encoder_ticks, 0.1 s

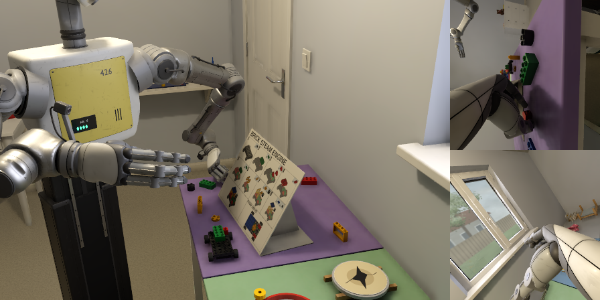R joints 34 48 -10 111 -112 41 -109, 636 -119 555, 22 94 -25, 97 -18 17, 104, tips 9 -10 133, 25 112 135, 7 113 135, -11 113 131. L joints -10 73 -117 86 80 93 -81, 7 586 14, 67 34 -66, -50 86 -7, 15, tips 15 -29 134, 17 -74 135, 7 -47 80, -11 -43 71. Torso joints 827. Base. Camera 1247 -519 879, -69 60 -40, 67 74 -4
2436,2596,1940,3309,771,2514,808,104,9,-10,133,25,112,135,7,113,135,-11,113,131,1931,2876,722,3021,2956,3105,1127,15,15,-29,134,17,-74,135,7,-47,80,-11,-43,71,827,0,0,2048

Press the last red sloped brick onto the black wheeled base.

2436,2596,1939,3309,770,2514,809,104,9,-10,133,25,112,135,7,113,135,-11,113,131,1932,2874,724,3018,2959,3101,1130,12,16,-31,134,16,-71,135,7,-47,80,-11,-43,71,827,0,0,2048
